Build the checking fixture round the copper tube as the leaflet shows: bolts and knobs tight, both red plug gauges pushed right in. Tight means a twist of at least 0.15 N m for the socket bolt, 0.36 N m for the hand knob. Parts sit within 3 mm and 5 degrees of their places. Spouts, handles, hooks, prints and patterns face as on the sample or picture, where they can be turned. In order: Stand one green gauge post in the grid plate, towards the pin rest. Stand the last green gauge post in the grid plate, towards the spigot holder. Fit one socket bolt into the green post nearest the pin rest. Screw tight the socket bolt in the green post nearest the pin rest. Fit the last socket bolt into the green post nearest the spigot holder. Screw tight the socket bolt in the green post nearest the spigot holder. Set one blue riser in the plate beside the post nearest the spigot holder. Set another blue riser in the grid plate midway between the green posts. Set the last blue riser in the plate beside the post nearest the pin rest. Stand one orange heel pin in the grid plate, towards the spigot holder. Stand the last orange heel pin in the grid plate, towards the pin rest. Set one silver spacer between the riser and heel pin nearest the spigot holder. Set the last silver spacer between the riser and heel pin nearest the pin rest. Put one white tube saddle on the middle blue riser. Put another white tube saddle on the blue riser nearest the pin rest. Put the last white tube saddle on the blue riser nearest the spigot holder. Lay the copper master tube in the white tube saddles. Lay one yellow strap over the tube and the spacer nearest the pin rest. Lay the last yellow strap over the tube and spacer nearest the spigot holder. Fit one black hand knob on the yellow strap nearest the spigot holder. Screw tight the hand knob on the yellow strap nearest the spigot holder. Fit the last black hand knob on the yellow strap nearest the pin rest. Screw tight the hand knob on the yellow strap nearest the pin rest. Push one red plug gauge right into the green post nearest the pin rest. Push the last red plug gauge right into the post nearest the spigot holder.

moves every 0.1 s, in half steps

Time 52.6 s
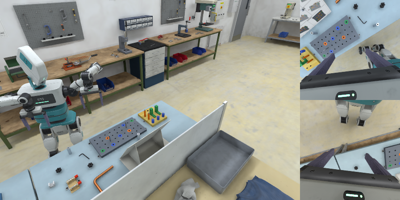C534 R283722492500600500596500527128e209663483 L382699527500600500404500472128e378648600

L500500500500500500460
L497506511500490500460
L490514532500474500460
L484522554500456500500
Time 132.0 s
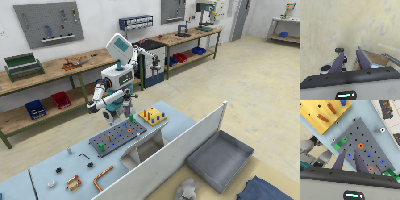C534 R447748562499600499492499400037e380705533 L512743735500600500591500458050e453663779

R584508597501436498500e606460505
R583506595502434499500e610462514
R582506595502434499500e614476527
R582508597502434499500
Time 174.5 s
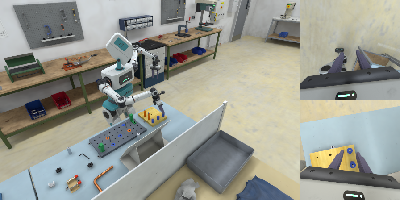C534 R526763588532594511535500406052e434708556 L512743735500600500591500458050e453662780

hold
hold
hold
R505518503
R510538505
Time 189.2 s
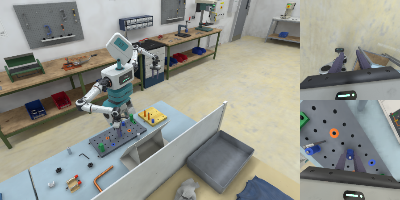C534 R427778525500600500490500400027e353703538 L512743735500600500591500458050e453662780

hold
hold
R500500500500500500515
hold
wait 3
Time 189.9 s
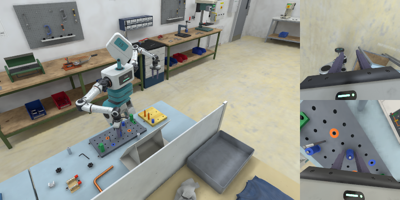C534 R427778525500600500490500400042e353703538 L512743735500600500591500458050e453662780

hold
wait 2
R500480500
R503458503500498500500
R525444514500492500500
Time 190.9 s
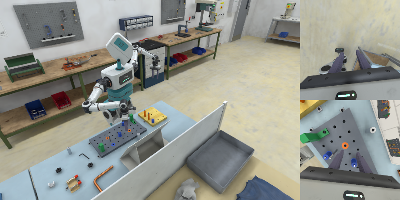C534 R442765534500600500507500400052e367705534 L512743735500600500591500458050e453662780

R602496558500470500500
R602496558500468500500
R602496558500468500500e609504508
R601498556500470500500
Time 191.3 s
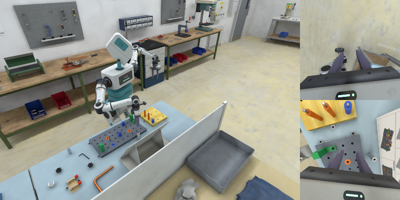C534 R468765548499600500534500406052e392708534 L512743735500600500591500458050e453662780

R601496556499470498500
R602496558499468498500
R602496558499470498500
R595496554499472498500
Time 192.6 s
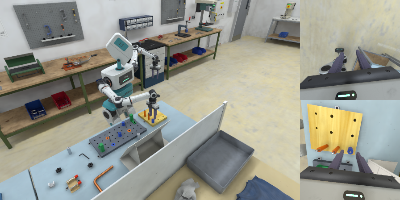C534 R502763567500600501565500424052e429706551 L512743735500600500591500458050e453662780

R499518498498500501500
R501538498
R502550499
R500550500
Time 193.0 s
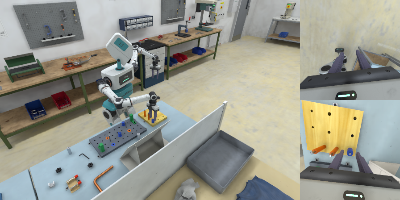C534 R502770567500600500565500424052e429709551 L512743735500600500591500458050e453662780

R500544500
R501532498500500500460
R500518500500500500460
R500504500500500500460
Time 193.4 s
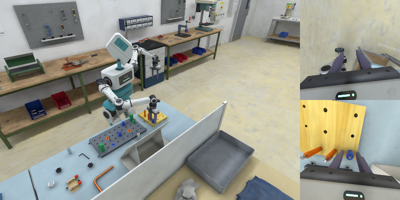C534 R502777567500600500565500424052e429712552 L512743735500600500591500458050e453662780

hold
R500500500500500500460
R500500500
hold
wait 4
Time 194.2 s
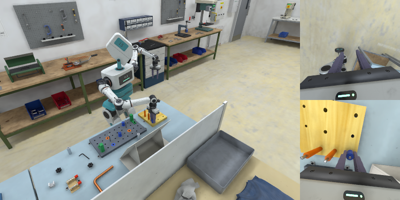C534 R502777567500600500565500424027e429712552 L512743735500600500591500458050e453662780

R500474500
R492450494500502500500
R465444473500504500500
R433454449500506500500
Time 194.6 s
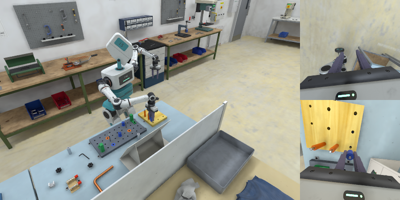C534 R497768563500600499563499423027e426709548 L512743735500600500591500458050e453662780

R413474429502508499500
R403496424501508502500
R401506424501508502500
R401506424501508502500
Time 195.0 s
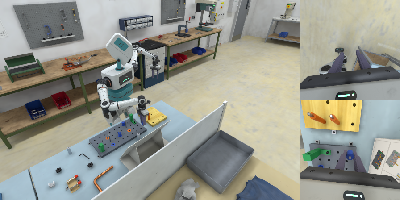C534 R476766546501600500558499419027e404708537 L512743735500600500591500458050e453662780

R401508424501508502500
R403508424501508502500
R403508424501508502500
R403506424500508500500
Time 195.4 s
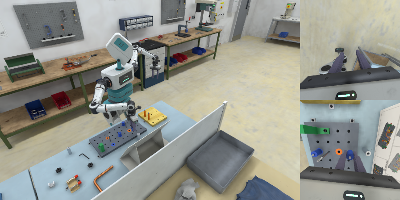C534 R454768529500600500553500415027e382707533 L512743735500600500591500458050e453662780

R403506422498508501500
R403506422499510502500
R403508424501510502500
R404508426500508500500
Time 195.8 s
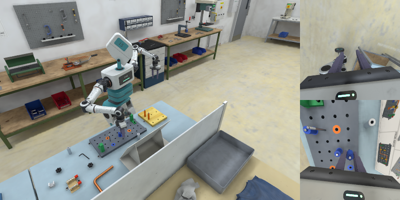C534 R433770512500600500547500412027e363704535 L512743735500600500591500458050e453662780

R406506427498508501500
R417504435498508501500
R438504451
R462502469
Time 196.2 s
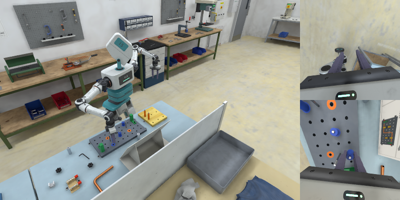C534 R417771500500600500544500410027e352701538 L512743735500600500591500458050e453662780

R483500486501502502500
hold
hold
hold
R500500500
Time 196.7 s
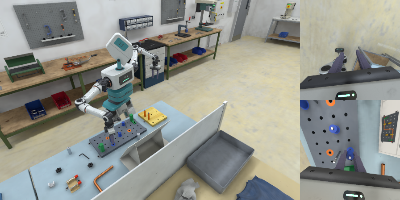C534 R416771499499600500543500410027e352701538 L512743735500600500591500458050e453662780

hold
hold
R500510500499500498500
R502520499
R500522500
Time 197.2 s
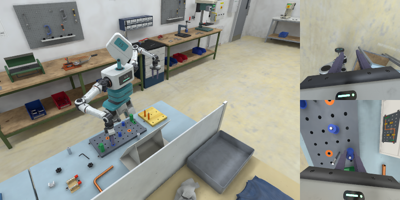C534 R416774499500600500543500410027e352701538 L512743735500600500591500458050e453662780

R502520499
R500522500
R500522500
R500512500
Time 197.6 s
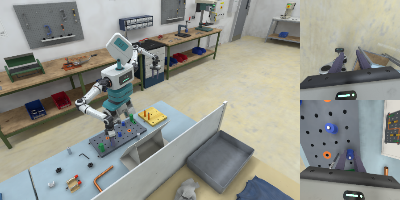C534 R416778499500600500543500410027e352702538 L512743735500600500591500458050e453662780

hold
hold
R500504500500500500515
hold
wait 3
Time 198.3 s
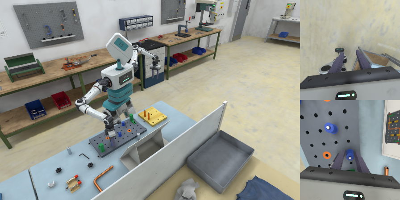C534 R416779499500600500543500410042e352702538 L512743735500600500591500458050e453662780

hold
hold
hold
R500476500
R503454503
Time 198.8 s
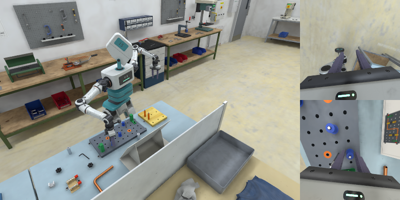C534 R416775499500600500543500410042e352702538 L512743735500600500591500458050e453662780

R518440520500498500500
R537438541500496500500
R558456563500494500500
R574476576500492500500e538502487
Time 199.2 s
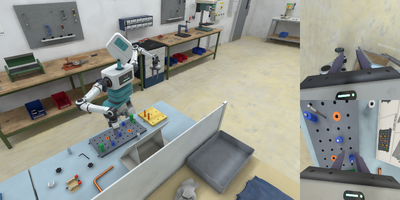C534 R423765507500600499545499411042e354701537 L512743735500600500591500458050e453662780

R580486583502492499500e552506485
R581488585502492499500e560510485
R579490586500492500500e563510486
R578486584500492500500
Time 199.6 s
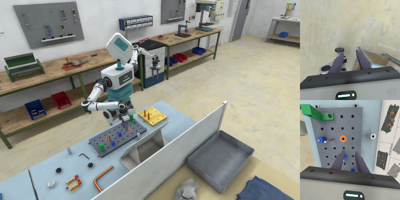C534 R443762528500600499551499414042e366703534 L512743735500600500591500458050e453662780

R580486583502494499500
R580486583502494499500
R578488584502492499500
R579488586502492499500
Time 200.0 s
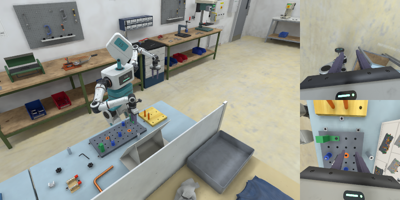C534 R458759544500600500555500417042e385705533 L512743735500600500591500458050e453662780

R580486583500492500500
R580486583500492500500
R578488584500492500500e590480524
R578488584499492498500e590470530
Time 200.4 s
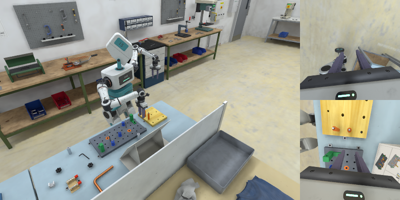C534 R478756565500600499561500421042e407704538 L512743735500600500591500458050e453662780

R575486578501492498500
R566488570502494499500
R547492549500496500500
R529496529499496498500
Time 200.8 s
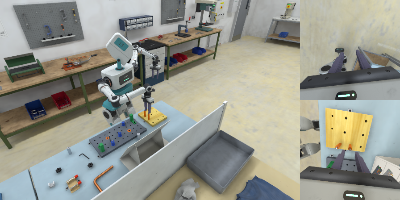C534 R490754578499600499564500423042e424700546 L512743735500600500591500458050e453662780

R512498513
hold
hold
hold
hold
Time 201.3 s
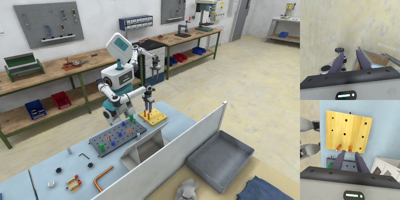C534 R491753579500600499565499424042e425700547 L512743735500600500591500458050e453662780

R502516499
R502532499
R500542500
R500544500
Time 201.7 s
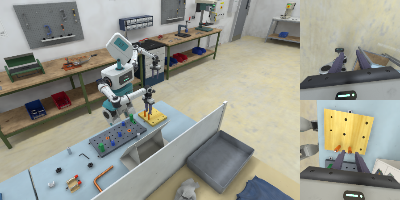C534 R492759579500600500565500424042e425703547 L512743735500600500591500458050e453662780

R500546500
R500544500
R500536500502500499500
R500528500502500499460
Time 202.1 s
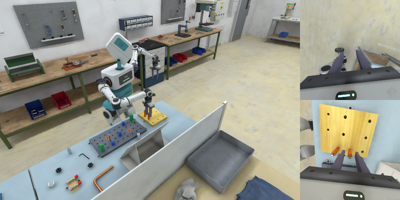C534 R492768579500600500565500424042e424707547 L512743735500600500591500458050e453662780

R500514500500502500460
R500504500500502500460
R500500500500500500461
hold
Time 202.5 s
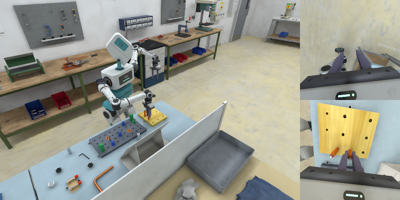C534 R492770579500600500564500423017e424708547 L512743735500600500591500458050e453662780

hold
hold
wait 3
R500478500
R494456495
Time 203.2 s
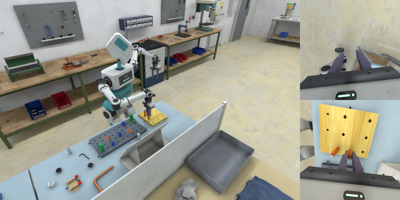C534 R492769579500600500564500423017e424708547 L512743735500600500591500458050e453662780

R472448477
R447454455
R428474439
R418498432
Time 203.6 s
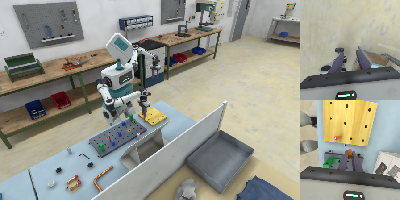C534 R479760569501600500564500423017e413704540 L512743735500600500591500458050e453662780

R413510429
R412514427
R414514427
R416512431
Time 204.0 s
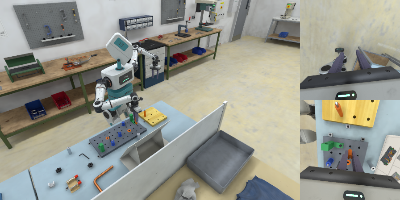C534 R460763553501600501564500423017e390704534 L512743735500600500591500458050e453662780

R421512435
R431510441
R450508456
R470504475
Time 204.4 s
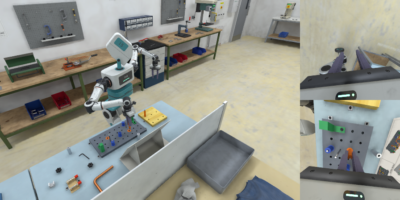C534 R448764542501600501564500423017e373703533 L512743735500600500591500458050e453662780

R487502489
hold
hold
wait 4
R500508500
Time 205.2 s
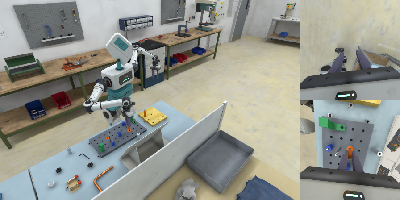C534 R446765541500600500564500423017e371703533 L512743735500600500591500458050e453662780

R500518500
R500522500
R500520500
R500520500
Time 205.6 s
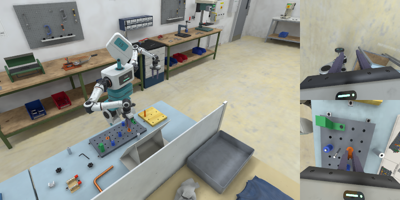C534 R446769541500600500564500423017e371704534 L512743735500600500591500458050e453662780

R500520500
R500512500
hold
hold
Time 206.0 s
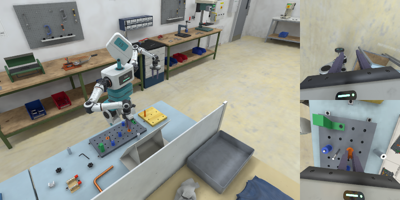C534 R446771541500600500564500423017e371705534 L512743735500600500591500458050e453662780

R500504500502500499515
hold
R500504500500500500500
hold
